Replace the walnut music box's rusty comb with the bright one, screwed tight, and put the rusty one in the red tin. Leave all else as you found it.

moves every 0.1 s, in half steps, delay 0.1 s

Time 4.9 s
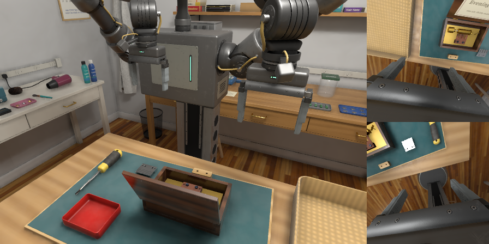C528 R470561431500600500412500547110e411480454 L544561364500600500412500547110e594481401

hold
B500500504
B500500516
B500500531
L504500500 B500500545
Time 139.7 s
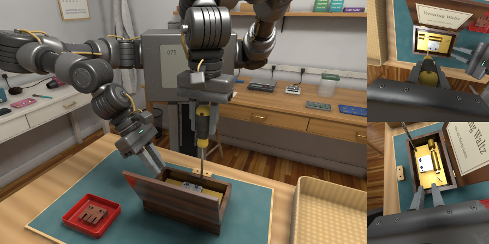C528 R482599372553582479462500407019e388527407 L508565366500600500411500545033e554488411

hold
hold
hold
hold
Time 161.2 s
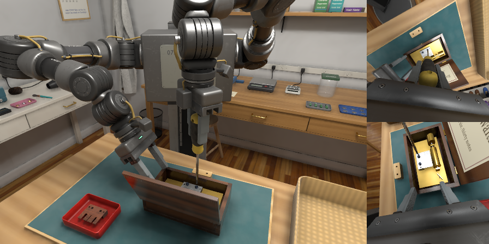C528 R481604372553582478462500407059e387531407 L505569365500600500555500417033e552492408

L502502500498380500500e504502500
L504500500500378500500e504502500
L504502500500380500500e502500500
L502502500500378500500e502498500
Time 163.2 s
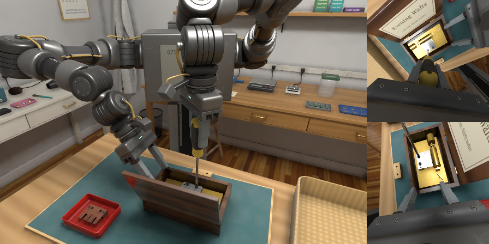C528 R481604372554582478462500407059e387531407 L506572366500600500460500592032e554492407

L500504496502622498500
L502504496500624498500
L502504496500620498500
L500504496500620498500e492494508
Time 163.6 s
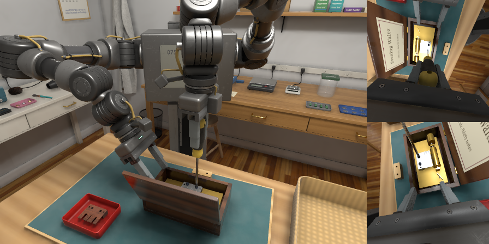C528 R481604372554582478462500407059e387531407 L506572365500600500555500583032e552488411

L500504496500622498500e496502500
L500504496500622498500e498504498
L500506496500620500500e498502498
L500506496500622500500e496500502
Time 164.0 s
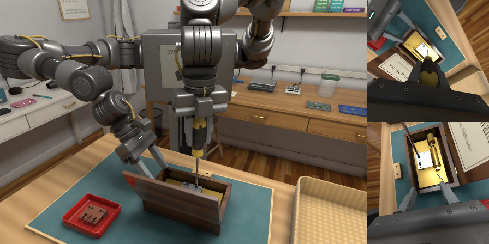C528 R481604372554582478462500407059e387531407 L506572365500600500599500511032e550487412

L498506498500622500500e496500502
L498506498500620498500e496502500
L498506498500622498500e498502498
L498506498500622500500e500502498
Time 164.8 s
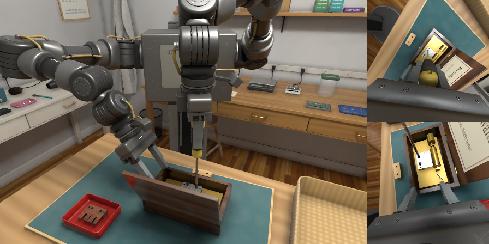C528 R481604372554582478462500407059e387531407 L505572365500600500493500400032e549487413

L500506500500614500500e502500500
L500506500500574500500
hold
hold
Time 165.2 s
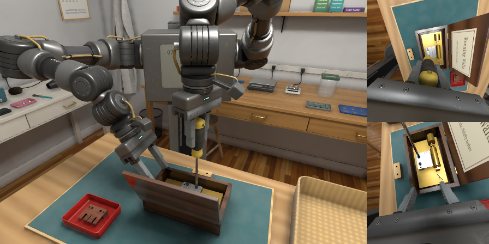C528 R481604372554582478462500407059e387531407 L505572365500600500427500432032e550486413

hold
L500490496502462500500
L500478496500420500500
L500480496500394500500
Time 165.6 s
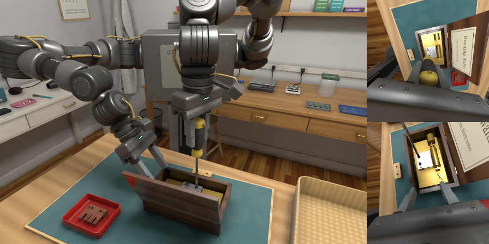C528 R481604372554582478462500407059e387531407 L505572365500600500427500432032e549486413

L502492496500382500500
L502500496500378500500
L502502496500376500500
L502502498500376500500e508516486
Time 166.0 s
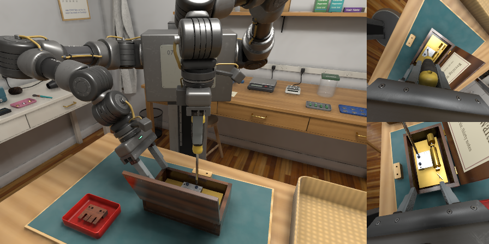C528 R481604372554582478462500407059e387531407 L505569365500600500507500400032e551490410

L502502498500378500500e504506494
L502500498498378500500e502500500
L502500500498376500500e502500500
L502500500500376500500e502500500
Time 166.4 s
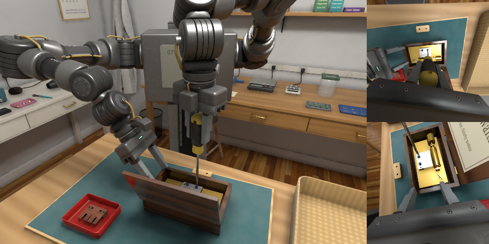C528 R481604372554582478462500407059e387531407 L506570364500600500582500443032e552492408

L502502500500378500500e502500498
L502502500500378500500e502500500
L502502502500376500500e502498502
L502502502500376500500e502502500
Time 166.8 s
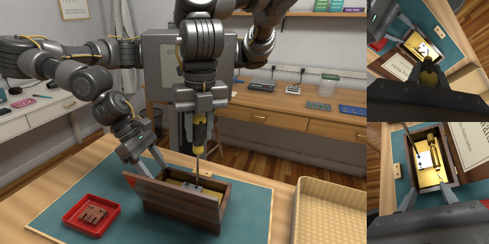C528 R481604372554582478462500407059e387531407 L506570365500600500596500529032e553492408

L500502500500376500500e502502498
L500502500500378500500e502500500
L498502500500378500500e500498502
L498502502500378500500e502500500
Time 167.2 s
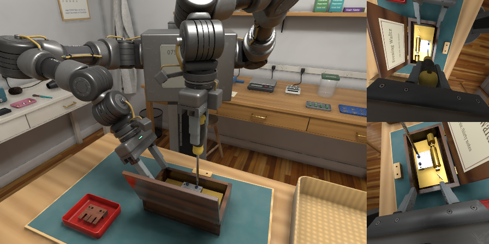C528 R481604372553582478462500407059e387531407 L506570365500600500537500593032e553492408

L498502500500376500500e502502500
L498502500500374500500e500502500
L498504500500384500500e500498502
L500502500500426500500
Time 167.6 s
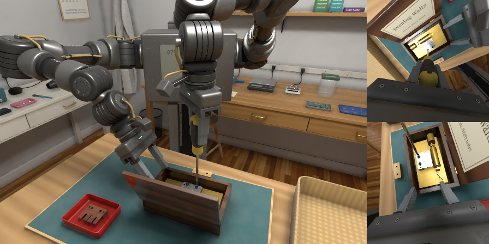C528 R481604372554582478462500407059e387531407 L506570366500600500450500587032e553492408

hold
L500500498
hold
L500500498500500500500
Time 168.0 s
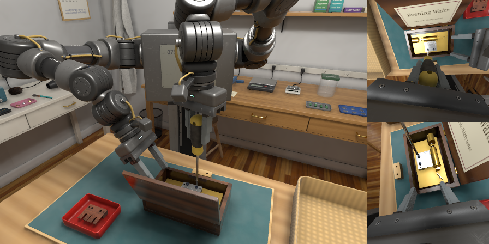C528 R481604372553582478462500407059e387531407 L506571366500600500425500566032e553492407

hold
hold
L500500498
hold
L500502498
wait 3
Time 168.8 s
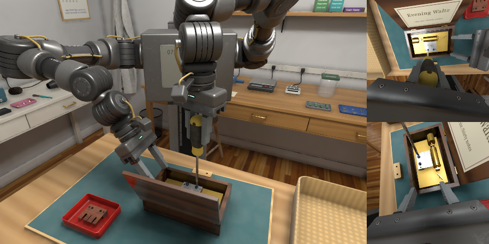C528 R481604372554582478462500407059e387531407 L506571365500600500425500566032e553492407

L500498500
L498498500
L498506500
L500514500500508500500
L502514498500548502500e504494504
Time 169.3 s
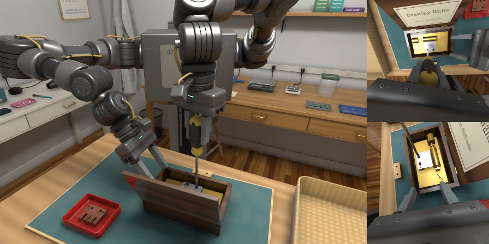C528 R481604372554582478462500407059e387531407 L505572366500600500425500567032e553492407

L502510498500594502500e502482514
L502506500500620500500e497478518
L502506498498620498500
L502506496500602498500
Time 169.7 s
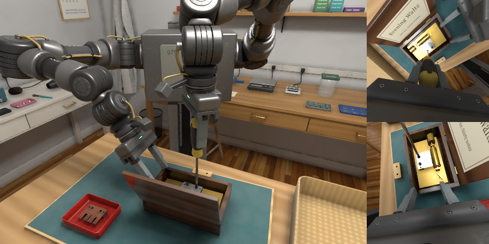C528 R481604372554582478462500407059e387531407 L506572366499600499483500598032e553490409

L502506496500580498500
L502506496500572498500
L502506498498568498500
L502506496498568498500
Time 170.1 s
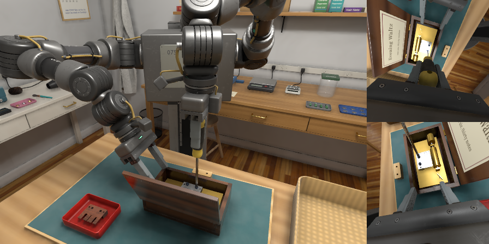C528 R481604372554582478462500407059e387531407 L506573365499600500541500591032e551487412

L502506496500568498500e500504496
L500506496500568498500
L500506496500568500500e502506496
L500506496500568500500
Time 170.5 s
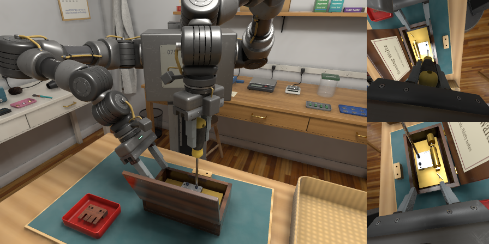C528 R481604372554582478462500407059e387531407 L506573365500600500575500566032e551486412

L500506496500570500500e502506496
L500506496498570500500
L500506498498566500500e502504496
L500506498500552500500
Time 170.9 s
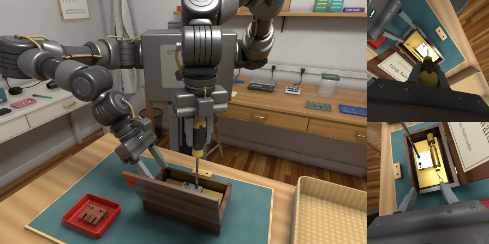C528 R481604372554582478462500407059e387531407 L506573365499600500598501518032e551486412

L500506498500536500500
L500506498500526500500
R500502498500500500500 L500500498500494500500
hold
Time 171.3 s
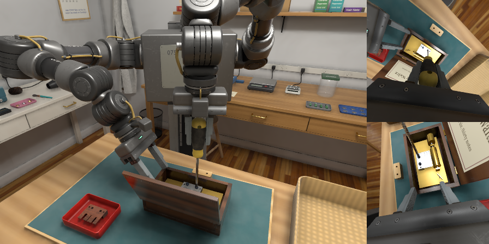C528 R481604372554582478462500407059e387531407 L506573365499600500600501496032e551486413

hold
hold
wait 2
R500506500
L500496500
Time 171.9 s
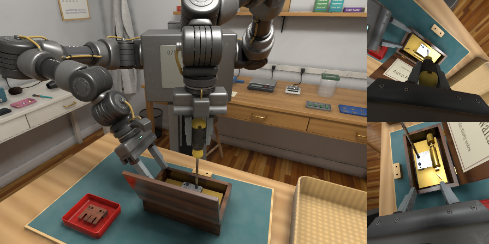C528 R481604372554582478462500407059e387531407 L506573365499600500600501502032e551487412

L500492500
L500486498
L500482498
hold
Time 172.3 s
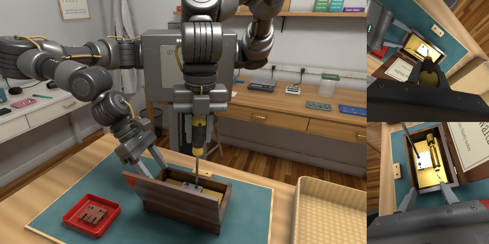C528 R481604372554581478462500407059e387531407 L506570365499600500600501502032e551486413

L500496500
hold
hold
L498500500500456500500
L494500502500414498500
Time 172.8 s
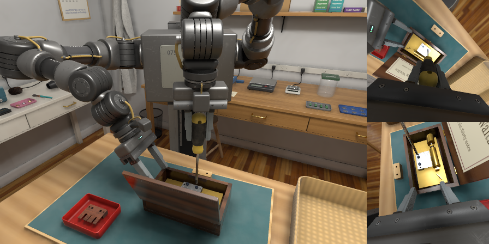C528 R481604372554581478462500407059e387531407 L506569365499600500600501502032e550485413

L490500504500396498500
L488500506500394500500
L486500506500392500500
L484502507502392500500e492518490
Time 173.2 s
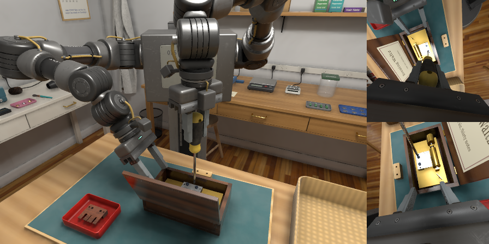C528 R481604372554581478462500407059e387531407 L504569366500600500576500565032e551489410

L482502509502394500500e490508498
L486500506500394500500e492502500
L488500506500394500500e494502500
L492502504500394500500e494502500
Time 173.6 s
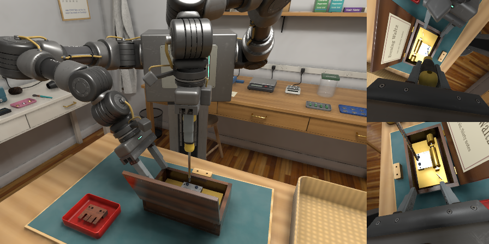C528 R481604372554581478462500407059e387531407 L501569367500600500508500600032e549492409

L496502500500394500500e496498502
L498500500500400500500
L498500500500436500500
L500500498500474500500
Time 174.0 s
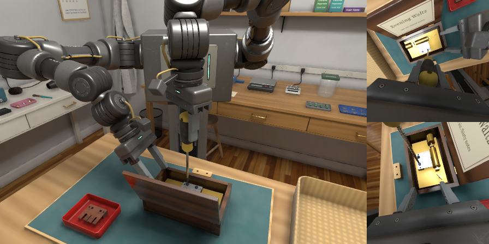C528 R481604372554581478462500407059e387531407 L500570368500600500444500583032e548492409

hold
hold
hold
L500510500
L500518502500508500500
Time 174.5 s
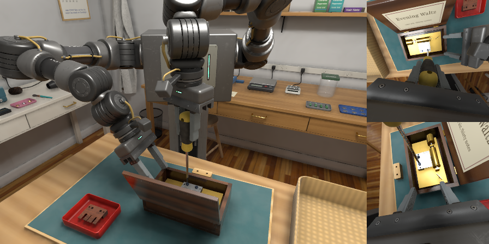C528 R481604372554581478462500407059e387531407 L500570368500600500429500570032e548493408

L502516500500548500500e504494504
L502508500500592500500e498480514
L502508500500614500500e495478518
L500508500500620498500e491478518
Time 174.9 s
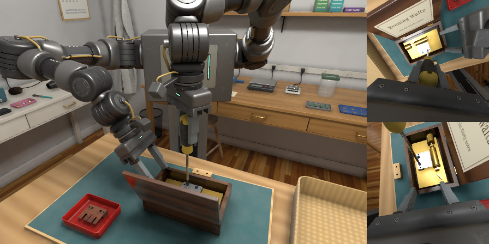C528 R481604372554581478462500407059e387531407 L500572368500600500455500589032e549492409

L500508498500622498500e489480518
L500508498502622498500e487482518
L502508496502620498500e490492510
L502508496500620498500e496498502
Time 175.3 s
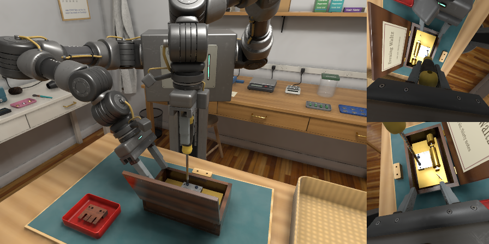C528 R481604372554581478462500407059e387531407 L500572368500600500539500592032e547487413

L502508496500620500500e498502498
L500508496500622500500e498504498
L500508498500622500500e498504498
L498508498500620500500e496500500
